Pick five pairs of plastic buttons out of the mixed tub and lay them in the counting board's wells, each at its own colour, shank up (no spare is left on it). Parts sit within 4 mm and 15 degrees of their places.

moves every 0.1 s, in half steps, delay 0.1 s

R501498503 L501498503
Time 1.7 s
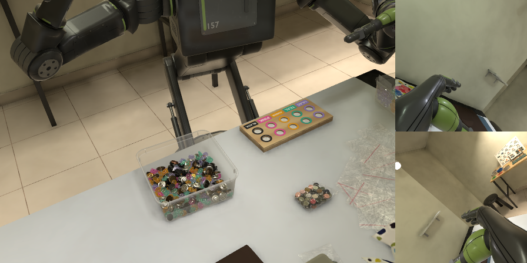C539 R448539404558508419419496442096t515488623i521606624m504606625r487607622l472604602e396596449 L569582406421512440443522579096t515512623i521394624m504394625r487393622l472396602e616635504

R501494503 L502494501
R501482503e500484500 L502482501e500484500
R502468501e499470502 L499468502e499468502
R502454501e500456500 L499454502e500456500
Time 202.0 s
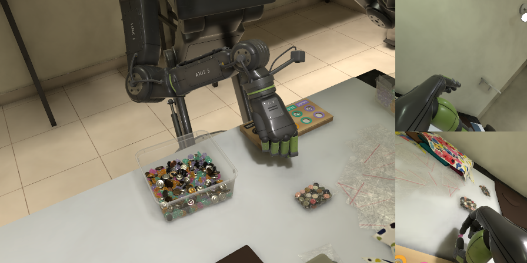C539 R530646407506599508532506405001t518534606i519557608m506544568r490542560l478540554e455625456 L570555406421512440443522579096t515512623i521394624m504394625r487393622l472396602e616608504

R511494560521436480500
R508496558520436482500
R497498556518436481500
R489500554519436479500
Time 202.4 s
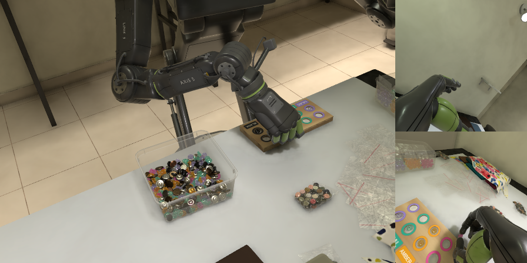C539 R533645420512596526572510432001t518534606i519557608m506544568r490542560l478540554e446624455 L570555406421512440443522579096t515512623i521394624m504394625r487393622l472396602e616608504

R485502554518438481500
R486502552517442482500
R487502541515454486500
R491500527511468490500
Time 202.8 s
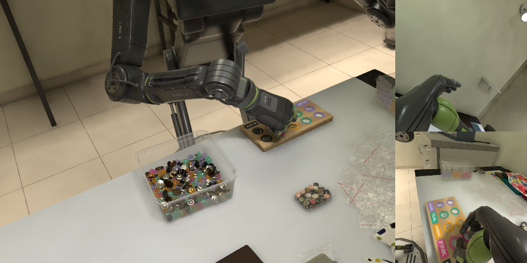C539 R530645432509590543596504472001t518534606i519557608m506544568r490542560l478540554e442623454 L570555406421512440443522579096t515512623i521394624m504394625r487393622l472396602e616608504

R495498513506484494500
hold
hold
R498504499
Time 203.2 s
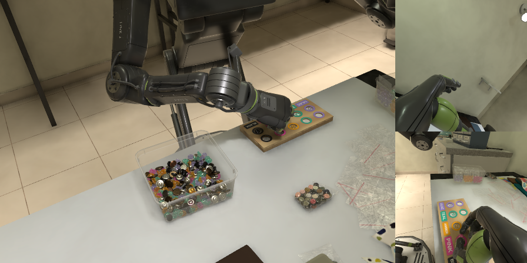C539 R529645435507587548599500486001t518534606i519557608m506544568r490542560l478540554e443623454 L570555406421512440443522579096t515512623i521394624m504394625r487393622l472396602e616608504

R497510498
R496514500
R496512500
R498510499
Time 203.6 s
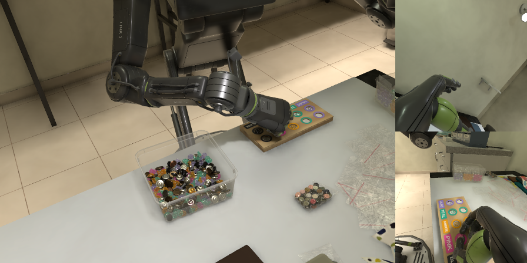C539 R529648435507587548599500486001t518534606i519557608m506544568r490542560l478540554e443623455 L570555406421512440443522579096t515512623i521394624m504394625r487393622l472396602e616608504

R500506500
R499502502
hold
hold
Rt499501500l500500501
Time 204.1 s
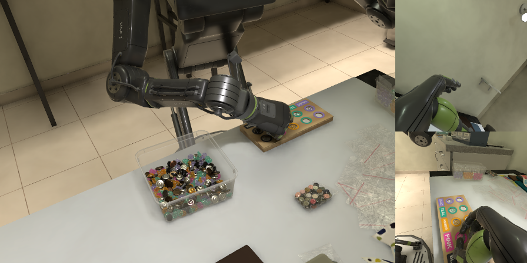C539 R529649435507587548599500486001t518534606i519557608m506544568r490542560l478540554e443624455 L570555406421512440443522579096t515512623i521394624m504394625r487393622l472396602e616608504

Rt500501500i500499500l500500501
Rt500499500i500501500l500500499
Rt501496501i500503500l500500499
Rt500494501i499505499
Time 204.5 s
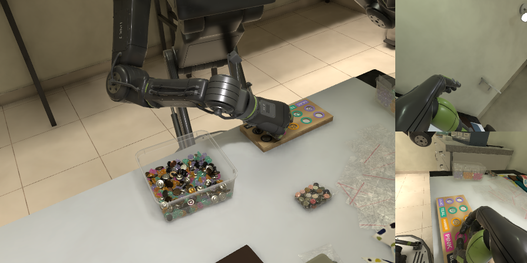C539 R529649435507587548599500486002t518534606i519557608m506544568r490542560l478540554e443624455 L570555406421512440443522579096t515512623i521394624m504394625r487393622l472396602e616608504

Rt500495500i499507499m500500502r500500502l500500502
Rt499499499i499505500m500499505r500498503
Ri500502500m500501503r500498503
Rm500500504r500499503l500500502
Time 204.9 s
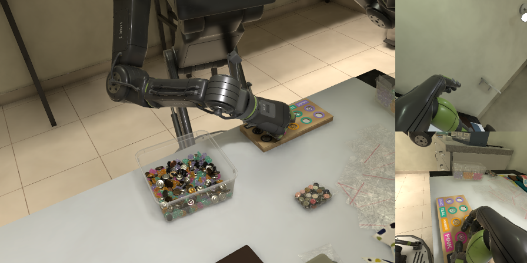C539 R529649435507587548599500486011t518528607i518564607m506544570r490541562l478540555e443624455 L570555406421512440443522579096t515512623i521394624m504394625r487393622l472396602e616608504

Rm500500502
Rr500500502
Rm500500501l501500501
Rl501500501
R499496502
R499494502l500499501
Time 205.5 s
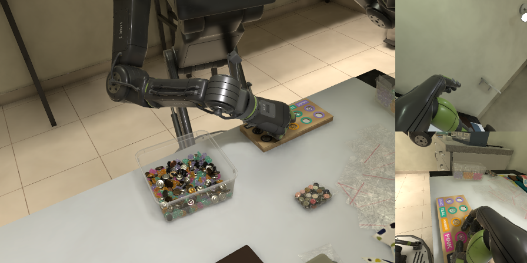C539 R529649435507587548599500486010t517529606i518565608m506544574r490540566l479540558e443624455 L570555406421512440443522579096t515512623i521394624m504394625r487393622l472396602e616608504

R499488502
R497484501496498500500
R495480501479490499500l500500501
R494478503465482500500
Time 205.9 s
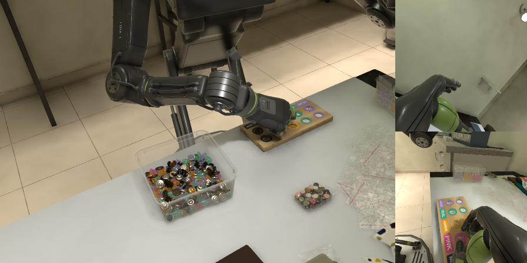C539 R529647435507588547599500486010t517529606i518565608m506544574r490540566l478539559e443623455 L570555406421512440443522579096t515512623i521394624m504394625r487393622l472396602e616608504

R491476504458480501500
R491476504456478500500
R491476504454478499500
R492478505458478501500
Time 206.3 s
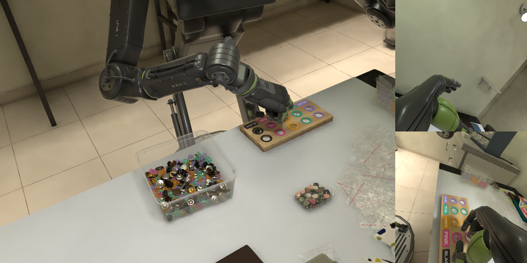C539 R527642434501599516600499503010t517529606i518565608m506544574r490540566l478539560e440621452 L570555406421512440443522579096t515512623i521394624m504394625r487393622l472396602e616608504

R495486504474486501500
hold
hold
hold
Rt500500501i500501502m500500501
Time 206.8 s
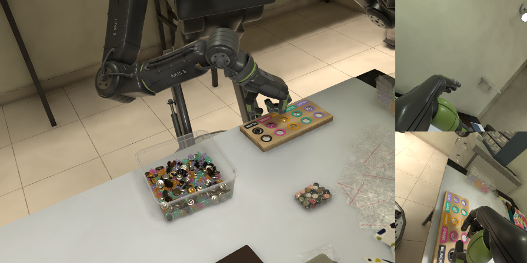C539 R526640434500600499599500512010t517529606i518565608m506544574r490540566l478539560e438619451 L570555406421512440443522579096t515512623i521394624m504394625r487393622l472396602e616608504

Rt501494509i499509511m499501510
Rt502481517i500523517m498512533
Rt499468516i503532514m499541547
Rt498469507i504527504m501554537
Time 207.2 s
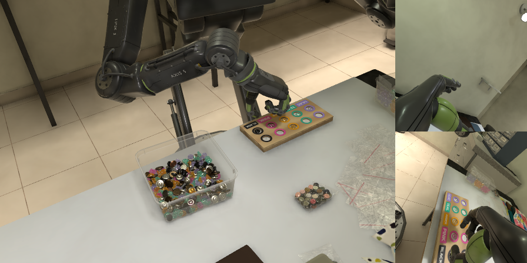C539 R527640434500600500599500512035t519516620i517583624m505549599r490540566l478539560e438619451 L570555406421512440443522579096t515512623i521394624m504394625r487393622l472396602e616608504

R497498501t497478499i506513499m502547515
Ri504506498m502526501
hold
Rt499499500m500504500
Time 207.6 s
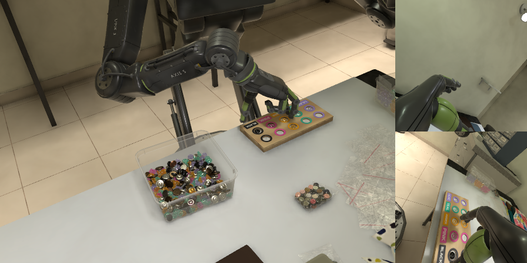C539 R526640434500600500599500512096t516489623i523601626m506603626r490540566l478539560e438619451 L570555406421512440443522579096t515512623i521394624m504394625r487393622l472396602e616608504

hold
hold
R491494488495508492500t500511502i500496500m500494500
R481486473488516486500t500517502i500490500m500488500
R466480452478526478500t500515501m500488500
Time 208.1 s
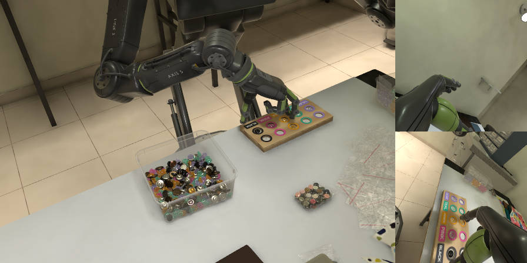C539 R525639432503600497600497508091t515494624i523599627m506603625r490540566l478539560e437619452 L570555406421512440443522579096t515512623i521394624m504394625r487393622l472396602e616608504

R457474435472536472500t500510500i501495499m500488500
R449470426476540474500t500509499i501492499m500488500e441510544
R442468422481542477500t500513500i500489500m500488500e453508540
R437470421489544484500t500512500i500490500m500488500
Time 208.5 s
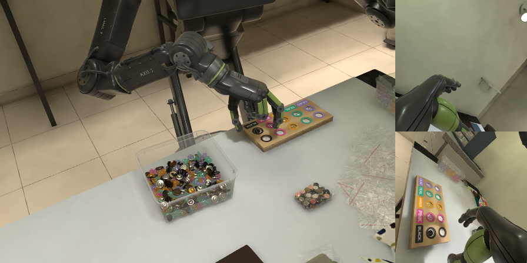C539 R517634418516596479597481487066t515508625i524590626m506588625r490540566l478539560e424621459 L569555406421512440443522579096t515512623i521394624m504394625r487393622l472396602e616608504

R435470422496544491500t500510500i500488500m500488500
R429474423499542495500t500509500i500488500m500488500
R425482426502542497500t500502500i500493500m500494500
R421490430512542500500t500503500i500494500m500496500
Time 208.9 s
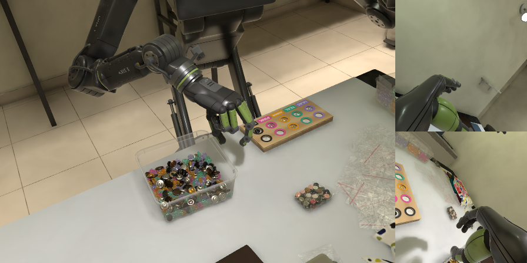C539 R500628399515594468584471454034t515523625i524572626m506571626r490540566l478539560e418620463 L570555406421512440443522579096t515512623i521394624m504394625r487393622l472396602e616608504

R418496431523542504500t500502499i500497499m500498499
R418498433533540508500t501509498i499494499m500494498r500501498l501500498
R422498440539538509500t500502500i500498500m500498500r500501500l501500500
R438496456534528509500t500506499i500497500m500497500r500500499l500500499
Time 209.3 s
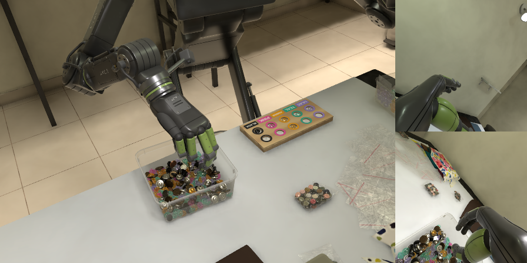C539 R482628384504599485566486426023t516528623i523567625m506566624r490541565l479539559e416616459 L569555406421512440443522579096t515512623i521394624m504394625r487393622l472396602e616608504

R457496475525518505500t499497501i500502500m500503501r500500501l500500501
R478498490512510503500i500502500
R492496498t500496501r500500501
hold
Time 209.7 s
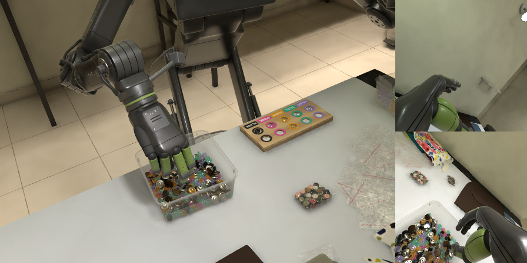C539 R474628380501600501557500418026t515527624i524568625m506568625r490541566l479539559e418611452 L569555406421512440443522579096t515512623i521394624m504394625r487393622l472396602e616608504

hold
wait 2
R502500501
hold
hold
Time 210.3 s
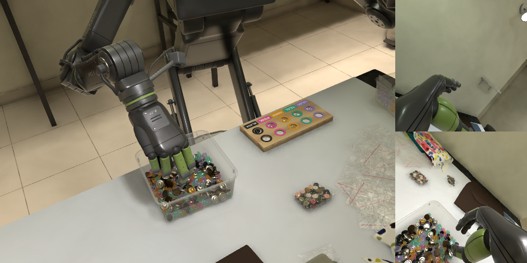C539 R474628380500600500557500418027t515526624i524568625m506569625r490540566l479539560e418611452 L569555406421512440443522579096t515512623i521394624m504394625r487393622l472396602e616608504

hold
R513510517499514502500
R526524534499528502500
R540538551500544500500e531546530
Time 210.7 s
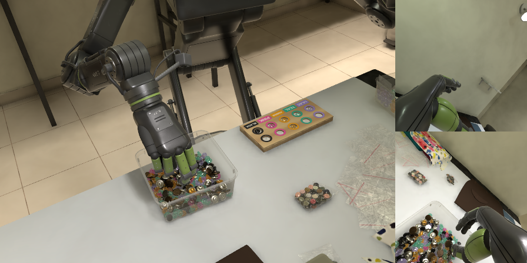C539 R476630382500600500551500414027t515526625i524568625m506569625r490540566l479539560e418612453 L569555406421512440443522579096t515512623i521394624m504394625r487393622l472396602e616608504

R547546562500556500500
R542540559500550500500
R528528542498536499500
R513514522500520500500
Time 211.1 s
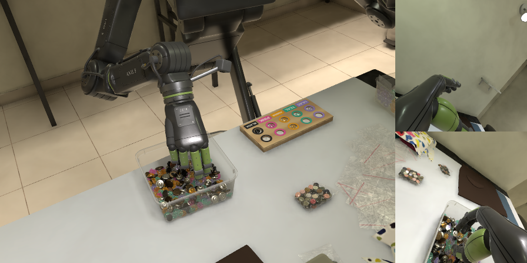C539 R484638392500600500521500402028t515526625i524568625m506569625r490540566l479539560e426622460 L570555406421512440443522579096t515512623i521394624m504394625r487393622l472396602e616608504

hold
R499498502
hold
R499500502t500506500i500496500m500495500
R501508503
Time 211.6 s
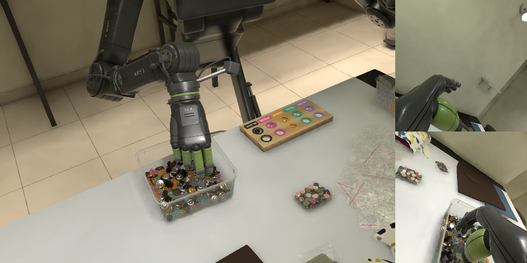C539 R486640395500600500512500401028t515526625i524568625m506569625r490540566l479539560e428624461 L569555406421512440443522579096t515512623i521394624m504394625r487393622l472396602e616608504

R500518504t500506500i500496500m500495500
R500520504t500505500i500496500m500495500
R498518503t500504500i500496500m500495500
R499514502t500505500i500495500m500495500
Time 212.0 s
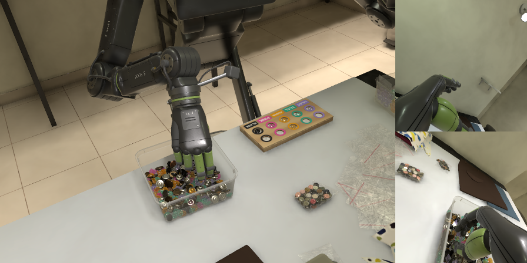C539 R486644396500600500512500401015t515533625i524563625m506562625r490540566l479539560e428625463 L569555406421512440443522579096t515512623i521394624m504394625r487393622l472396602e616608504

R499514502t500500499i500496500m500495500
R499514502500500500500t500500499i500495500m500500499
R497514501t501500500i500495500m500501500
Rt501500500i500495500m500502500
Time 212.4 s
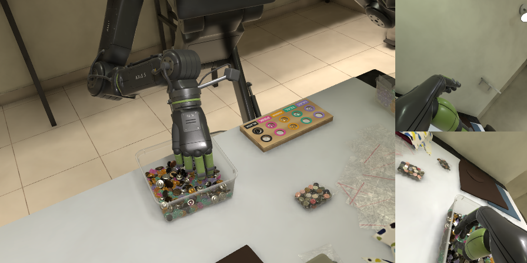C539 R486645396500600500512500401010t514533624i524557625m506557625r490540566l479539560e428625463 L570555406421512440443522579096t515512623i521394624m504394625r487393622l472396602e616608504

Ri500495500
Rt501504499i500499499m500500501
Rt501508498i499499499m500500501r500500497l500500498
R498498503i499499499m500499500l501500497
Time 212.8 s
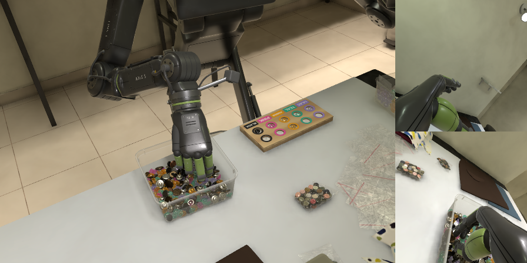C539 R486645395500600500512500401007t515532624i524552625m506556624r490540566l479539560e428625464 L570555406421512440443522579096t515512623i521394624m504394625r487393622l472396602e616608504

R498488503r500500497
R499476502r500500497l501500498
R499466502r500500497l500500498
R499462502t500501500i500499500r500500497l500500498
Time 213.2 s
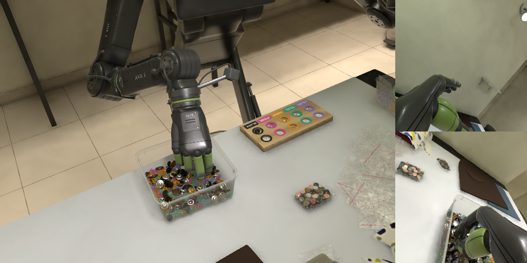C539 R486644396500600500512500401000t516540623i523552625m506555624r490540562l479539556e428625463 L569555406421512440443522579096t515512623i521394624m504394625r487393622l472396602e616608504

R499464502t499499502i501499501m500498502r500500505l500500504
R499478502t499500502
R500490500t500501501m500497501l500500504
Rt500504500i500499500m500496500
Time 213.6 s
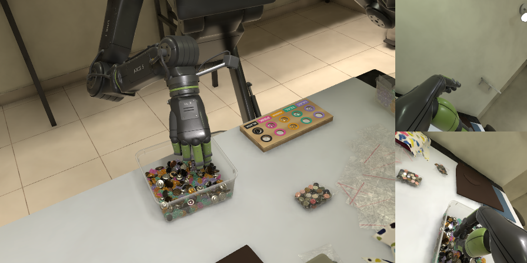C539 R486637396500600500512500401000t515539624i524551626m506554625r491540565l479539559e429623460 L569555406421512440443522579096t515512623i521394624m504394625r487393622l472396602e616608504

R499498502t500504499i499497499m500498499r500500499l500500499
Rt501507497i499496498m500497498r500500497l500500497
Rt501507497m500497498
R498496499500498500500t501503499i500499499m500498499l501500498
